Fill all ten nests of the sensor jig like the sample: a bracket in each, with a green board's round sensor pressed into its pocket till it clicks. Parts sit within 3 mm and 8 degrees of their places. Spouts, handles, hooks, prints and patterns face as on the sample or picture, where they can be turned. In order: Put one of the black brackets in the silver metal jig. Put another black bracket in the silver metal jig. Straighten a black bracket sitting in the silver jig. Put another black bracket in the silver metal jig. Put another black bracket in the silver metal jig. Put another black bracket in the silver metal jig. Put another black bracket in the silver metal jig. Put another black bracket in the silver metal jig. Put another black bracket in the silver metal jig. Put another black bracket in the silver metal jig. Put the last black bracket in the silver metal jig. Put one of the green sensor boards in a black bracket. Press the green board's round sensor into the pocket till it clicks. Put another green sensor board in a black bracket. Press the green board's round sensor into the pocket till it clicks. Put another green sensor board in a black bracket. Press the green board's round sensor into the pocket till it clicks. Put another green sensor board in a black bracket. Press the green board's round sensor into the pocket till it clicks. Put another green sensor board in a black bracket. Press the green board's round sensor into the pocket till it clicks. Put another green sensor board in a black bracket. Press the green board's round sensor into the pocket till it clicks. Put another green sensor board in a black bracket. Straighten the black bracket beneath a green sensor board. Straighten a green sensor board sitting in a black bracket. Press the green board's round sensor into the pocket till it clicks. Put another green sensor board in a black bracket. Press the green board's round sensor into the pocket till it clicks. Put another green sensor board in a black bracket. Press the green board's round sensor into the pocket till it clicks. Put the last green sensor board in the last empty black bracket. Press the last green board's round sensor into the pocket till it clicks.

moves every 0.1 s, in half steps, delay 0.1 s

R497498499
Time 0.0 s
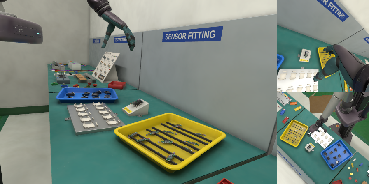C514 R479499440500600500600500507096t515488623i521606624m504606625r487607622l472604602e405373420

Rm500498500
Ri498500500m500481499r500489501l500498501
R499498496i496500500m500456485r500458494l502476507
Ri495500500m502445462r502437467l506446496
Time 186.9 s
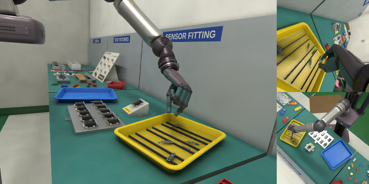C514 R535548384474593475575504434003t515533625i516560625m506544574r490540566l479539560e467443450

R545582460490516495500
R520572480495508498500
R504544494
R500520500
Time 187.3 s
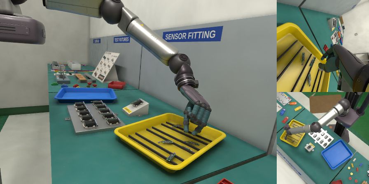C514 R546560374472592471566497425003t515533625i516560625m506544574r490540566l479539560e471465440

hold
hold
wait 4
R496498500
hold
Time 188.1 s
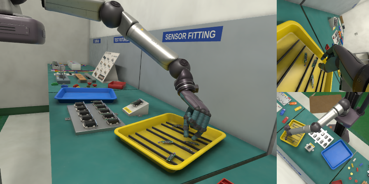C514 R546562374472592471566496425003t515533625i516560625m506544574r490540566l479539560e471468439

hold
R498498501
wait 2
R500510500501500497500
R501522502504500494500
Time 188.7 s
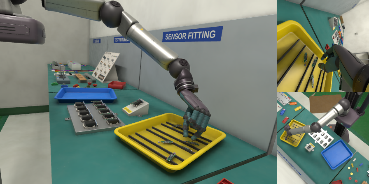C514 R546562374472592471566496425003t515533625i516560625m506544574r490540566l479539560e471468439

R498534501506500493500
R498538501506500493500
R497536499
R497528499
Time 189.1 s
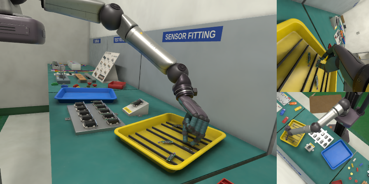C514 R546569375475593474565496424003t515533625i516560625m506544574r490540566l479539560e471471438

hold
hold
hold
R497502499
hold
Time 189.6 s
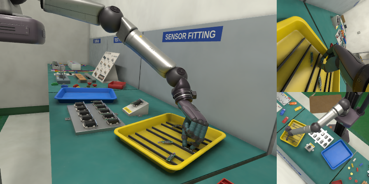C514 R546571375476594474566496425003t515534625i516560625m506544574r490540566l479539560e471473437

Rt500499499
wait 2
Rt500504500i500497500
Rt500503501
Rt500503500i500496500
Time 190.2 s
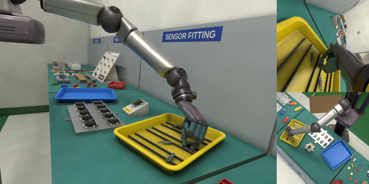C514 R546571375476594474566496425003t515534624i516560625m506544574r490540566l479539560e471473437

Rt500504500i500496500
Rt500505500i500496500
Ri501496500
Rt501504500i501495500
